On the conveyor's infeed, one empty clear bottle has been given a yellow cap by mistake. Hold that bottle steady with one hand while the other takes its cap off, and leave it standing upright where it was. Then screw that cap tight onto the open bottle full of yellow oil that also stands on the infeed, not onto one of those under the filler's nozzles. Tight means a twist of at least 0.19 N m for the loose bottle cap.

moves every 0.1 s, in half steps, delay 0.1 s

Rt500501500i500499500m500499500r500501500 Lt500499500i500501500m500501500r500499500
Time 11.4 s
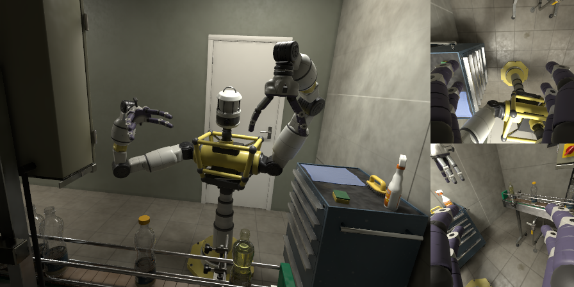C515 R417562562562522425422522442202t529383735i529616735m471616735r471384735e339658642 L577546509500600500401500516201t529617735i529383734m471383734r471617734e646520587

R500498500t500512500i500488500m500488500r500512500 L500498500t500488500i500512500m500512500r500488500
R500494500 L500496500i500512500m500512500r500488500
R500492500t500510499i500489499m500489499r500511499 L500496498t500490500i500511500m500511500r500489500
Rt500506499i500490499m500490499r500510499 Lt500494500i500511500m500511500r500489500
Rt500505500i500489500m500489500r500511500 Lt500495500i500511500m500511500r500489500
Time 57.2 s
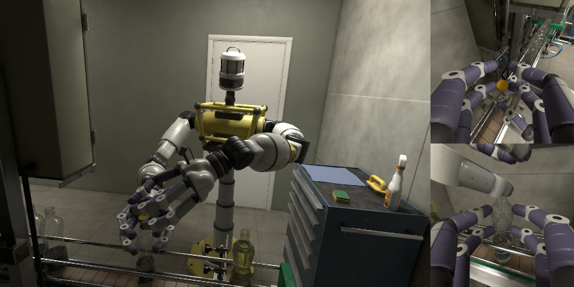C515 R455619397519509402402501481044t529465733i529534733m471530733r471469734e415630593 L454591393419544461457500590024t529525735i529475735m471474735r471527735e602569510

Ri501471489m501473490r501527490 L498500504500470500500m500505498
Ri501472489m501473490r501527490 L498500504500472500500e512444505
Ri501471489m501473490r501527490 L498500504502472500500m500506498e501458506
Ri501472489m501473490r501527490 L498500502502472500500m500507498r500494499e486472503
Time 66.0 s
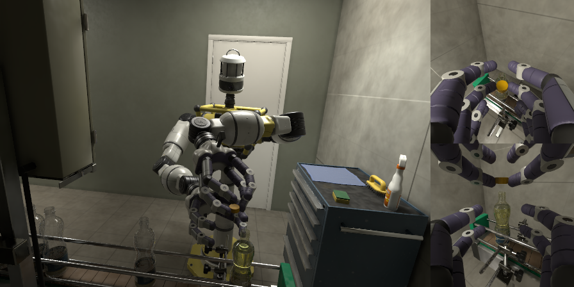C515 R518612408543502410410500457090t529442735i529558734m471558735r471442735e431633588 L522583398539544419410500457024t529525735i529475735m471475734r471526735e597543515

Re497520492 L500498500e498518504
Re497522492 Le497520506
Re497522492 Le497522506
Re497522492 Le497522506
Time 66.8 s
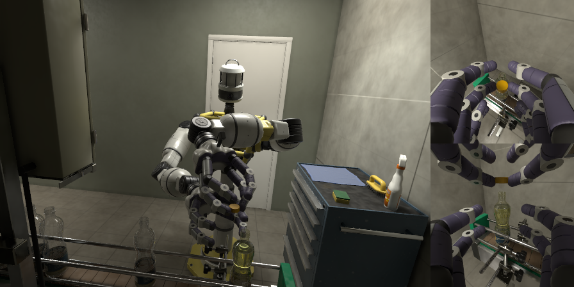C515 R518612408544501410410500456090t529442735i529558734m471558735r471442735e429643584 L522583399539545419410500457024t529525735i529475735m471475734r471526735e595553518

Re497522492 Le495524506
Re497522492 L500498500e495524506
Re497522492 Le495524506
Re497522492 Lr500480493e495524506
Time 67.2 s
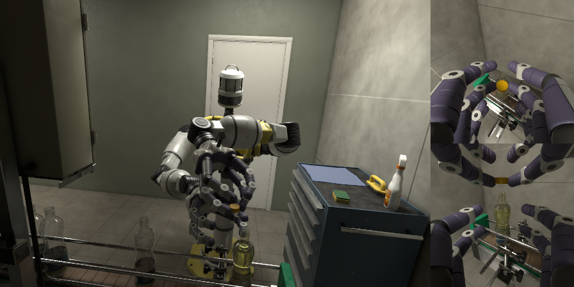C515 R518612408544502410410500456090t529442735i529558734m471558735r471442735e429647583 L522583398539544419410500457024t529525735i529475735m471475734r471526735e594558519

Re497522490 Le495524506
Re499520490 Le495524506
Re499520490 Le493524507
Re499520490 Le493526507
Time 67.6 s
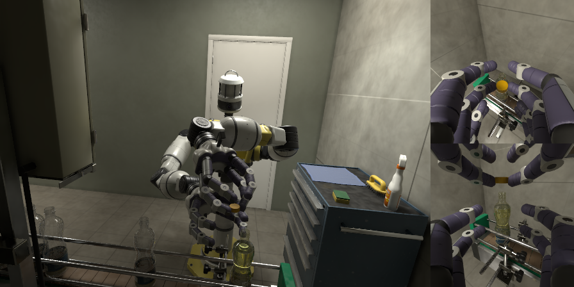C515 R518612408544502410410500456090t529442735i529558734m471558735r471442735e429652581 L522583399539544419410500457024t529525735i529475735m471475734r471526735e593563521

Re499520490 Lm500520494e493526507
Re499522490 Le493526507
Re499522490 Lm500520493r500480492e493526507
Re499520490 Le493526507
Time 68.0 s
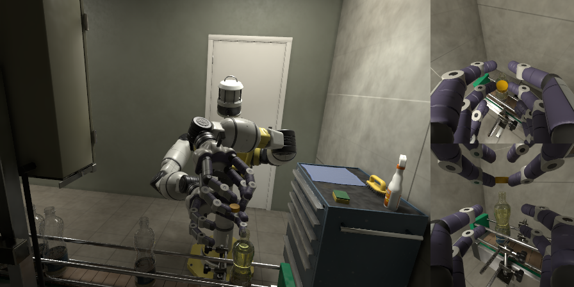C515 R518612408544502410410500456090t529442735i529558734m471558735r471442735e428655579 L522583398539544419410500457024t529525735i529475735m471474735r471526735e591567522

Re499520490 Le491526507
Re499520490 L500502500e491524507
Re499518492 Lm500520492e492522505
R500502500e499516494 Le494518505
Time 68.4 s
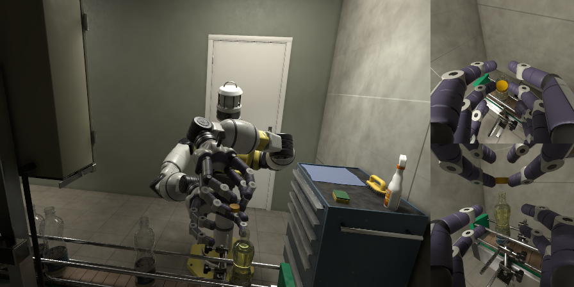C515 R518612408544502410410500456090t529442735i529558734m471558735r471442735e428659577 L522583398539544419410500457024t529525735i529475735m471474735r471526734e589572523

Re500510496 Lr500479493e496514502
Re500510496 Lm500520492e496512502
hold
Re500508498 Lr500479492e498510500
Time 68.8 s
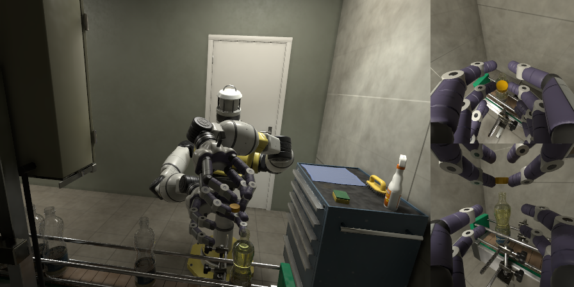C515 R518612408544502410410500456090t529442735i529558734m471558735r471442735e428661576 L522583398539544419410500457024t529525735i529475735m471475735r471526735e588575524

R500500500 L500500500m500520492
hold
hold
Lr500478492
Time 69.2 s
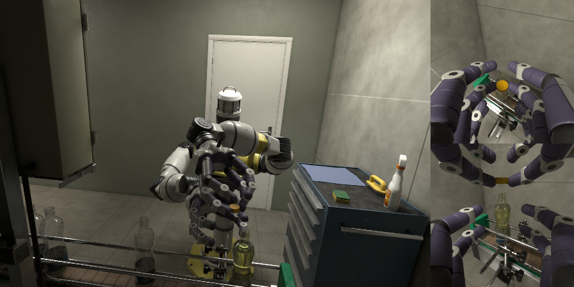C515 R518613408543501410410500457090t529442735i529558734m471558735r471442735e428662576 L522583398539544419410500457024t529525735i529475735m471475735r471526735e588576524

hold
hold
L500502500
Lr500478491
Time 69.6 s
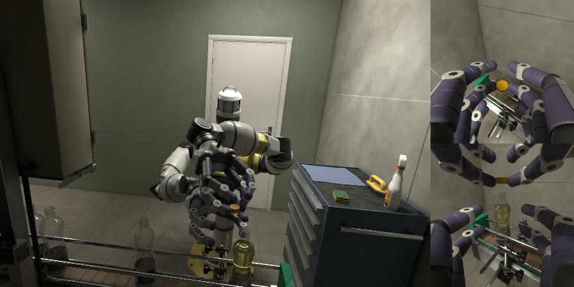C515 R518613408544501410410500456090t529442735i529558734m471558735r471442735e428662576 L522583398539543419410500457024t529525735i529475735m471475735r471526735e588576524

R500506498 L503502490
R503518490 L517504464
R508526477 L529510441
R519522460 L534518429500500502500
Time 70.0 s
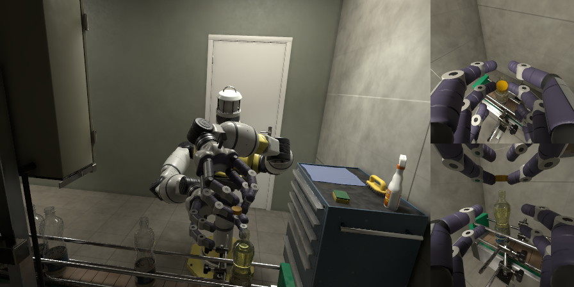C515 R518615406544502410410500456090t529442735i529558734m471558735r471442735e428662576 L524583394539544419410500456024t529525735i529475735m471474735r471525734e587577524

R526512448 L529522441r500478492
R531504441 L517524466
R526502450 L505520490
R514500473e525458490 L500512500
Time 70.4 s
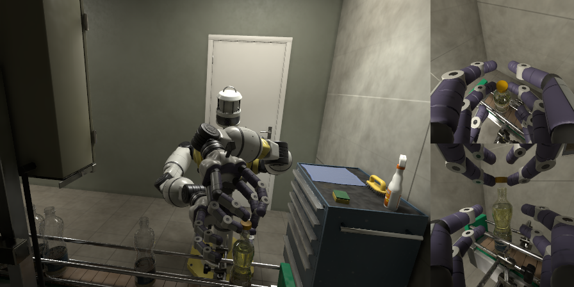C515 R524617395544501410410500456090t529442735i529558734m471558735r471442735e440651572 L529588384539545420410500456024t529525735i529475735m471474735r471525734e586581522

R501500492e498474496
Re488478497 Lm500521492
R501500494502500502500t500505500i500495500m500495500r500505500 L500502498m500521491
R510500481 L500508500
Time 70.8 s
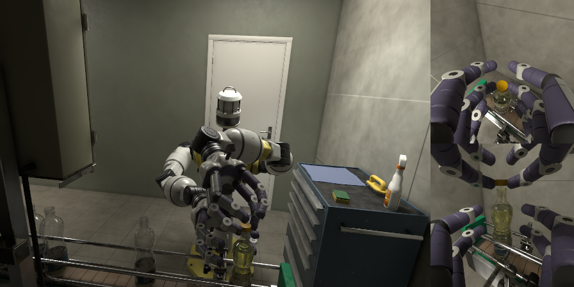C515 R525617393543501410410500457088t529443735i529557734m471557735r471443735e439646572 L529589384539544419410500456024t529525735i529475735m471474735r471525734e587582522

R516502471t500505500i500495500m500495500r500505500 L500516500
R515504469i500498500 L500520498
R508500479t500508498i500489498m500488498r500512498 L500516498
R503498490t500503499i500497500m500497499r500504499 L498510500
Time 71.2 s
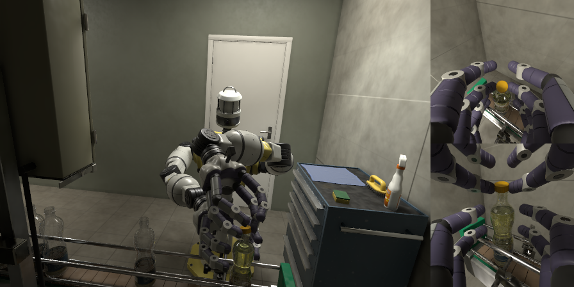C515 R527618388544502410410500456079t529448735i529553734m471553735r471448735e445640571 L529591384539544419410499456024t529525735i529475735m471474734r471525734e588583521

Rt501500500i500500501r500499500
Rt500497501m500504501r500495501 L502508498502500500500r500478492
hold
R500498500 Lm500522492
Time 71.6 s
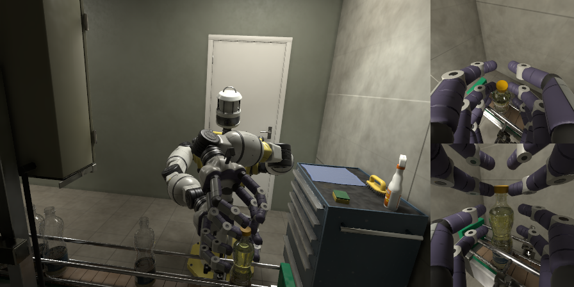C515 R528617387544502410410500456075t529449734i529551735m471550734r471449735e448638571 L529592384539544419410500457024t529525735i529475735m471474734r471525734e588583521

hold
hold
hold
Lm500522493
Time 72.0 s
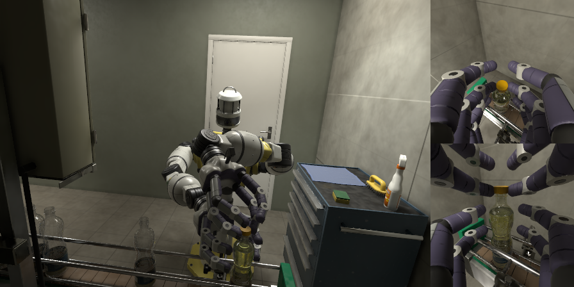C515 R527617387544502410410500456076t529449735i529551735m471551735r471449735e448638571 L529592384539544419410500457024t529525735i529475735m471474734r471525734e588583521

hold
hold
Rt500505500i500494500m500495500r500505500 L500504500
R502500500 L500506498r500477492
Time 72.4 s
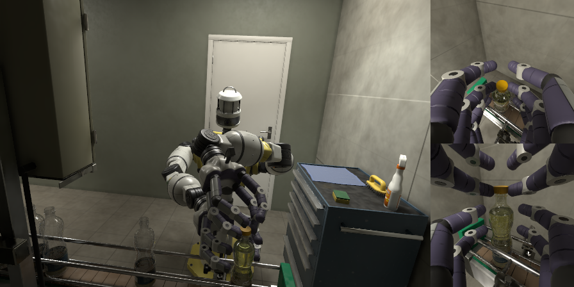C515 R527617387544502410410500456075t529449735i529551735m471551735r471449735e448638571 L529592384539544419410500457024t529525735i529475735m471474735r471525734e588583521

Rt500505500m500495500r500505500
Rt500505500i500494500m500495500r500505500 Lm500523492
R500502500t500505500i500494500m500495500r500505500 L498506500
Rt500505500i500494500m500495500r500505500 Lr500478492
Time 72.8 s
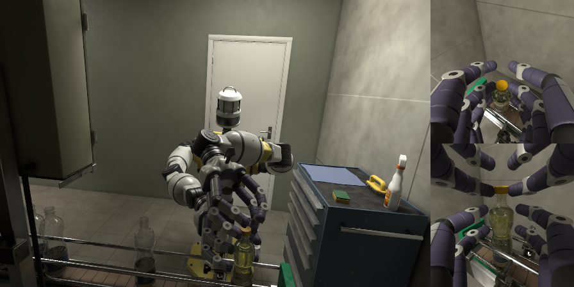C515 R528617387544502410410500456059t529458734i529542735m471543734r471457735e448638571 L529592384539544419410500457024t529525735i529475735m471474735r471525734e588583521

Rt500505500i500494500m500495500r500505500
Rt500505500i500494500m500495500r500505500
Rt501500500i500499500m500495500r500505500
Rt500499500m500495500r500505500
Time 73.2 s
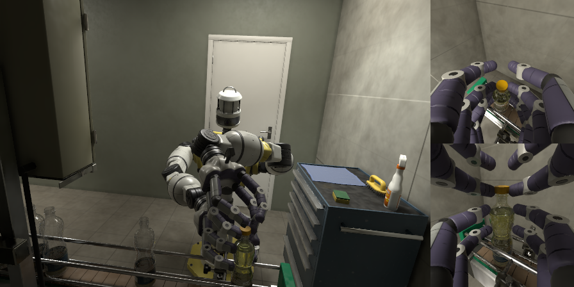C515 R528617388544502410410500456051t529461735i529538735m471537734r471462735e448638571 L529592385539544419410500457024t529525735i529475735m471474735r471525734e588583521

Rm500495500r500499500 Lm500524491
Rt500501500i500497499m500499500r500501500
Rt500510497i500485496m500488496r500513496
R500502498t500518495i500474492m500477492r500527492
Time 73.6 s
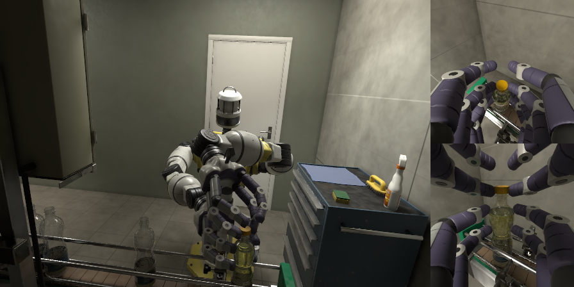C515 R528617388544502410410500456050t530461735i529537735m471535734r471462735e448638571 L529592385539544419410500457024t529525735i529475735m471474735r471525734e588583521

Rt500523492i500466488m500468488r500535487
hold
Ri500470489
Ri500473490
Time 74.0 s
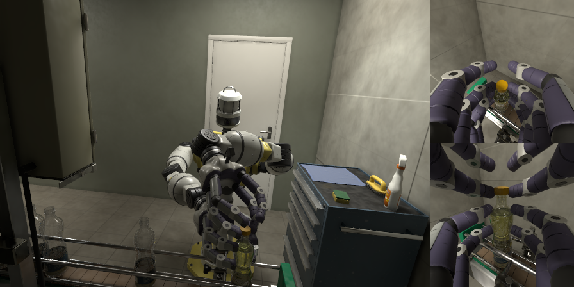C515 R528617387544502410410500456039t530467733i529531733m471532733r471465734e449638571 L529592385539544419410500456024t529525735i529475735m471474735r471525734e588583521

L500506498500508500500m500525491
L502506500500524500500
L506506499500540500500e635486482
L508506499502550502500
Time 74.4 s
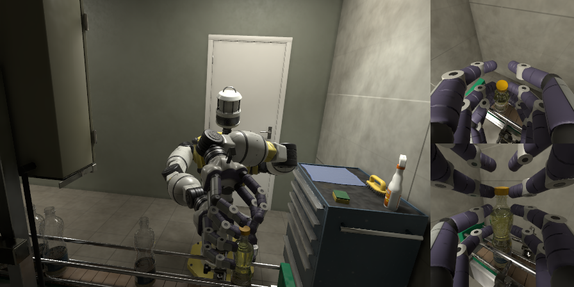C515 R528617387544502410410500456038t530467733i529531733m471532733r471466733e448638571 L529592385528543414405500470024t529525735i529475735m471474735r471525735e602581519

L506506499502556502500
L508508499504560502500
L508508497502562502500e655530501
L508508497502562502500e637536504
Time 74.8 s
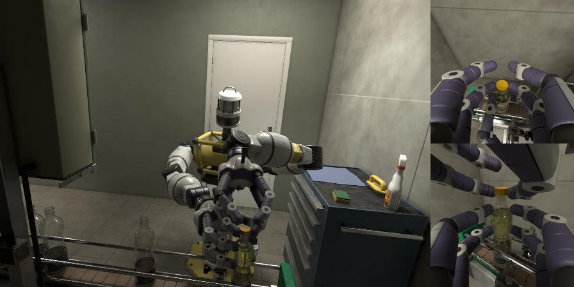C515 R528617387544502410410500456037t530468732i529530733m471531733r471466733e448638571 L528592385493543410400501508024t529525735i529475735m471475735r471525735e633584518

L508508497502562504500e621542506
L506508495504562504500e599550503
Rt499516495m501470488r501530489 L506508495502560502500m500525490
L506508495500556502500
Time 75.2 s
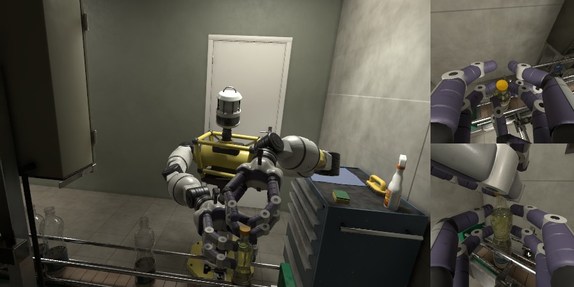C515 R528617387544502410410500456036t530468732i529530733m471531733r471466733e448638571 L528592385458545421412501547024t529525735i529475735m471475735r471525735e652592519

L504508496500554504500
L505508494502550504500r500478491
Ri501475491m501471489r501530489 L503508492500550502500
L501508492500548502500
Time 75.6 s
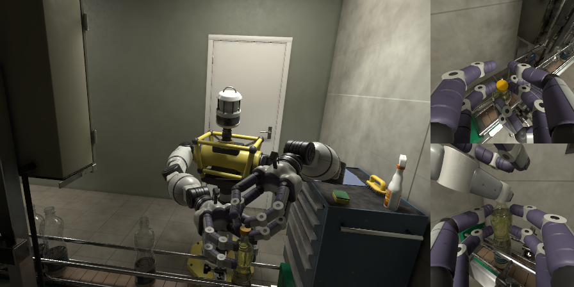C515 R528617387544502410410500456035t530468733i529529733m471531733r471466733e448638571 L528592385433545441434500575025t529525735i529475735m471475734r471526735e655602516

L499508492500546502500
L499508494500538502500r500477491
L498508496500528502500t500503500i500497500m500521491r500480492
L498508498500514500500t500508500i500491500m500515492r500487493
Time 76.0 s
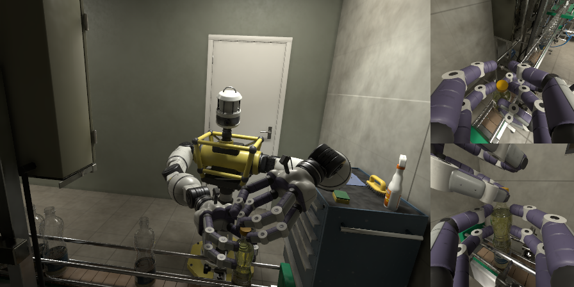C515 R528617387544502410410500456035t530468733i529529733m471530733r471466733e448638571 L527592385418543462458500591026t529526735i529475735m471475734r471526735e644606512

Lt500508500m500513492r500489493
L498506498502494500500m500511493r500490493
L498506498502490500500m500510495r500491495
Ri501476491m501472489r501531489 L498504500500480500500m500508496r500493496
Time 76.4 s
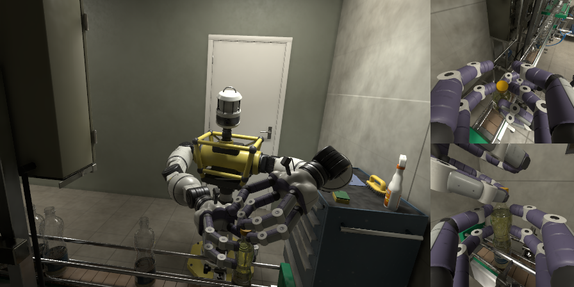C515 R528617387544502410410499456035t530468733i529529733m471530733r471466733e448638571 L527593385419544462457499590042t529534735i529466735m471474731r471526731e644607512

L498504504500470498500m500507498r500494498
L499502506500460500500m500506499r500495499
Ri501476491m501471489r501531489 L499502506500454500500m500504500r500497500
Ri501476491m501471489r501531489 L497502506500452500500m500503500r500498500
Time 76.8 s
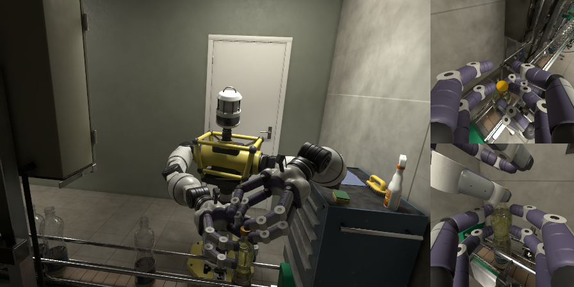C515 R528617387544502410410500456035t530468733i529529733m471530733r471466733e448638571 L527593385432544441435499576042t529534735i529466735m471474732r471527731e655603516

Ri501476491m501471489r501531489 L495502506500452500500m500502500r500499501
Ri501476491m501471489r501531489 L494502505500452500500m500501500r500500501
Ri501476491m501471489r501531489 L494502503500448498500m500499500r500502502
R498508498i501476491m501471489r501531489 L492498503502442498500m500499500r500503501
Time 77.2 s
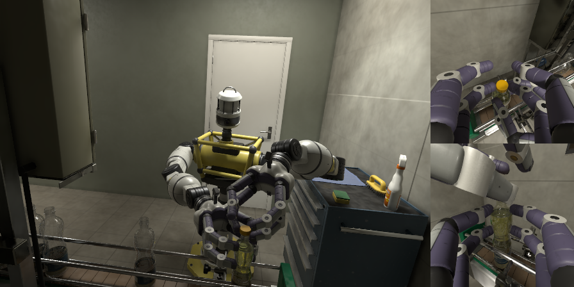C515 R528616388544502410410500456035t530468733i529529733m471530733r471466733e448638571 L528593385452543424415499553042t529534735i529466735m471472733r471528733e656595519

Ri502476491m502471489r502531489 L488496503500438498500m500498501r500503502
Ri502476491m502471489r502531489 L490494503500436498500m500498501r500504501
Ri502476491m502471489r502531489 L494496501500436498500m500497501r500504501
Ri502476491m502471489r502531489 L490496501500436498500m500497501
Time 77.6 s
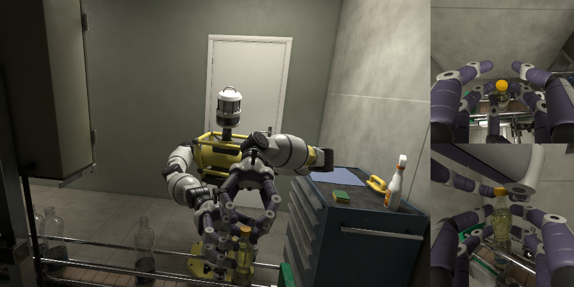C515 R528617387544502410410500456035t530468733i529529733m471531733r471467733e448638571 L528593384487544411401498514042t529534735i529466735m471470734r471531734e640585518

Ri502476491m502471489r502531489 L492494501500438496500m500497501e333480500
Ri502476491m502471489r502531489 L492494499500440496500e324496505
Ri502476492m502471489r502531489 L492498501500446496500t500494500i500506500m500505500r500495500
Ri502476492m502471489r502531489 L492500501498454496500
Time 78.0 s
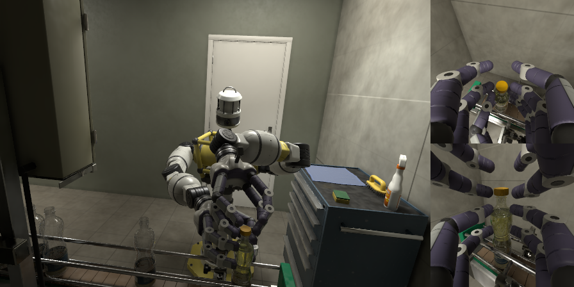C515 R528617387544502410410500456035t530468733i529529733m471530733r471466733e448638571 L529592384527546415405499470040t529533735i529467735m471468735r471533735e602581519

Rt498515495i502476492m502471489r502531489 L496498502496470496500t500494500r500495500
Ri502476491m502471489r502531489 L498498502496484498500t500496500i500505500m500501500r500495500
Ri502476491m502471489r502531489 Lt500495498i500507497m500508497r500493497
Ri502476491m502471489r502531489 Lt500488495i500518493m500519493r500482493
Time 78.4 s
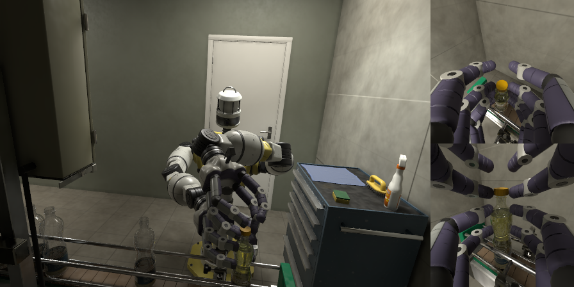C515 R528616387544502410410500456035t530468733i529529733m471531733r471467733e448638571 L529592385539545419410499456027t529526735i529473735m471471735r471527735e588582521

Ri502476491m502471489r502530489 Lt500484494i500523491m500526491r500477491
R500508498i502476491m502471489r502531489 L500498498500508500500t500489496i500515495m500522492r500480493
Ri502476491m502471489r502531489 L502498500500524500500t500497499i500505499m500520493r500482494
R502508500i502476491m502471489r502531489 L506498499500540500500t500512505i500484507m500501501r500499501e633482484
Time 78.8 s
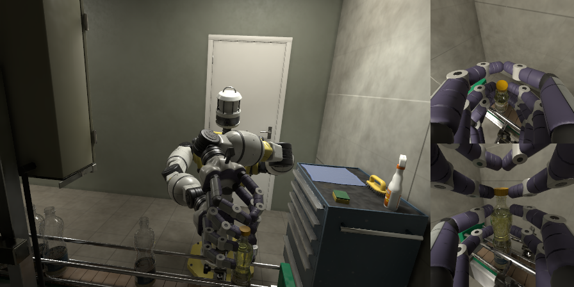C515 R527616387544502410410500456035t530468733i529529733m471530733r471466733e448638571 L528592384534543417407500462000t529513730i529491728m471474734r471526734e595582520

Ri502476491m502471489r502531489 L508500501502550502500r500499501
Ri502476491m502471489r502530489 L506500501502558502500m500502501
Ri502476491m502471489r502531489 L508502499502560502500
Ri502476491m502471489r502531489 L508502499502560502500m500505499r500497500
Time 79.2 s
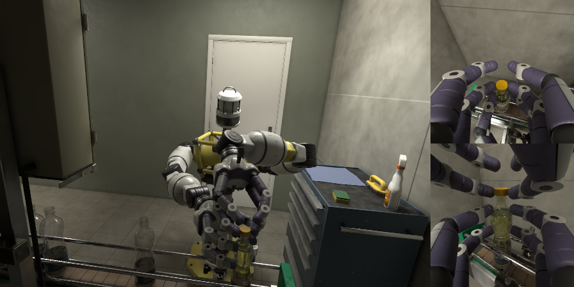C515 R527616387543502410410500457035t530468733i529529733m471531733r471467733e448638571 L528592385507543410400501493023t529525735i529476734m471472736r471527735e618581518

Ri502477491m502471488r502530489 L506502499504562504500
Ri502476491m502471488r502531489 L506502497502562504500r500496499
Ri502476491m502471488r502531488 L506502495502562504500m500505498
Ri502476492m502471489r502531489 L506502497500560504500r500496498e583544505
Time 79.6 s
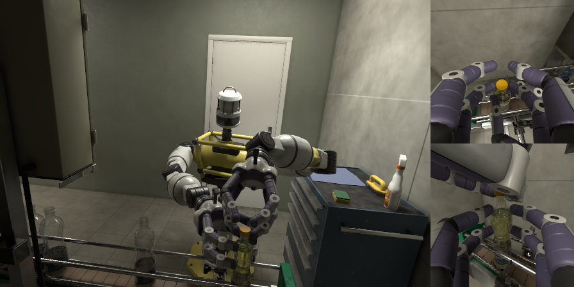C515 R527616387543502410410500457035t530469733i529529733m471531733r471467733e448638571 L528593385467545417407501538024t529525735i529475735m471473736r471526736e649590518

Ri502476492m502471489r502530489 L506500497500556504500m500506498r500496498
Ri502477491m502471488r502530489 L506500497500554504500m500507498
Ri502477491m502471488r502530488 L503500494500552502500
Ri502477492m502471489r502531489 L503500494500550502500m500508498e486558477
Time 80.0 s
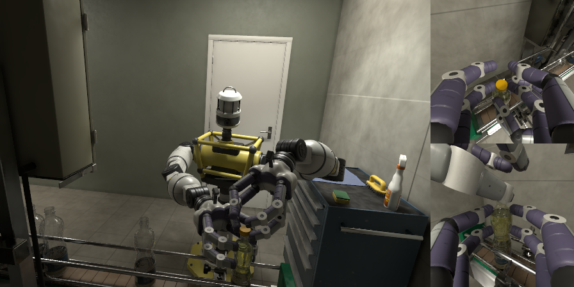C515 R528616387544502410410500456035t530468733i529529733m471531733r471467733e448638571 L528592385438545435428501569024t529525735i529475735m471473735r471526735e656599518

Ri502477492m502471489r502530489 L502500496500548504500r500495499
Ri502477491m502471488r502530489 L501502494500544504500m500508497r500495498
Ri502477491m502471488r502530489 L500502496500538502500m500509497
Ri502477491m502471488r502530489 L498500498500528502500t500503500i500496500m500506497r500498498
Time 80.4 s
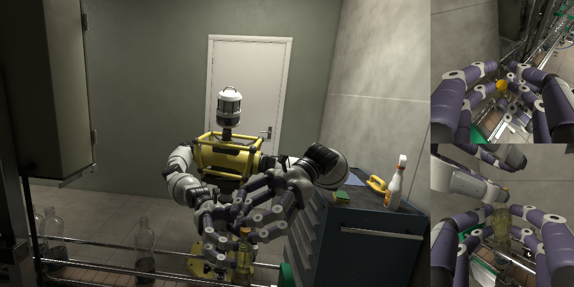C515 R528616387544502410410500456035t530468733i529529733m471530733r471467733e448638571 L528592386420544458454500589024t529525735i529475735m471473735r471526735e647607513

Ri502477492m502471489r502531489 L496500498502514500500t500509500i500491500m500499498r500505499
Ri502477492m502471489r502531489 L498500500502502500500m500498498r500507499
Ri502477492m502471489r502530489 L496500502502494500500m500497498r500507499
Ri502477492m502471489r502531489 L500500502500488500500m500497499r500504500
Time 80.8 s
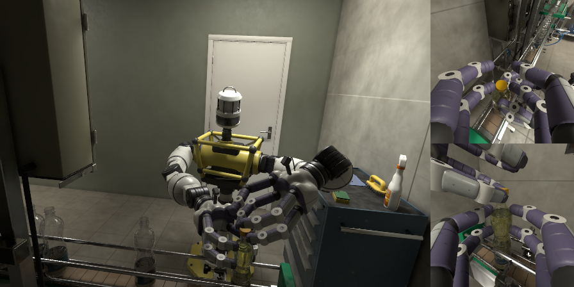C515 R528616387544502410410500456035t530468733i529529733m471530733r471467733e448638571 L527592386418544463459499591041t529534735i529467735m471470733r471532734e643607512

Ri502477492m502471489r502531489 L500500500500480500500r500502501
Ri502477491m502471488r502530489 L498500502500470498500m500498501
Ri502477492m502471489r502531489 L498500502500460500500m500498502
Ri502477492m502471489r502530489 L496502504500454500500
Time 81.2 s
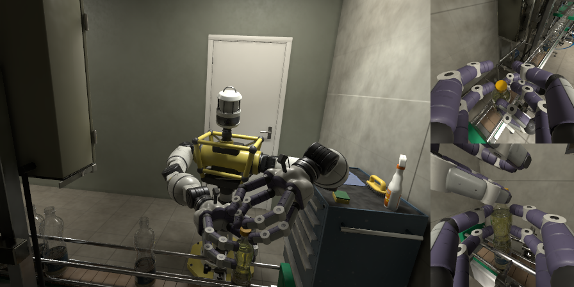C515 R528616387544502410410500456035t530468733i529529733m471531733r471467733e448638571 L527592385425544451445500584042t529534735i529467735m471468733r471534734e650606514

Ri502477492m502471489r502531489 L499502506500452500500
Ri502477492m502471489r502530489 L496500504500452500500
Ri502477492m502471489r502530489 L496500504500452500500
Ri502477492m502471489r502530489 L494500503500448498500
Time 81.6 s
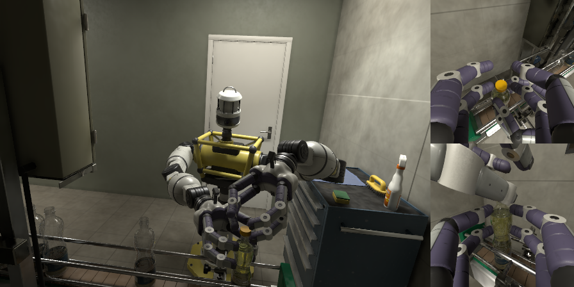C515 R528616387544502410410500456035t530468733i529529733m471531733r471467733e448638571 L527592385446544428420499560042t529534735i529466735m471466735r471534735e657598518

Ri502477492m502471489r502531489 L494500501500442498500
Ri502477491m502471488r502530489 L492500501500438498500
Ri502477491m502471488r502530489 L494500501502436498500
Ri502477492m502471489r502531489 L494498499500436498500e363448498
